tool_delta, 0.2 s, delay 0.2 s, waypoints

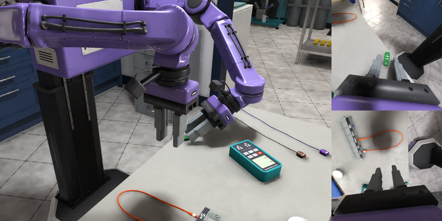R 10 325 493, 0 100 -2, -83 1 56, 30. L 70 444 694, -80 56 -22, -27 0 96, 32. Camera 1267, 0 47 88, 100 0 0

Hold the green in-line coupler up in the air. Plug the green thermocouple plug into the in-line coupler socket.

R499500501500501500500 L527498451500501500500
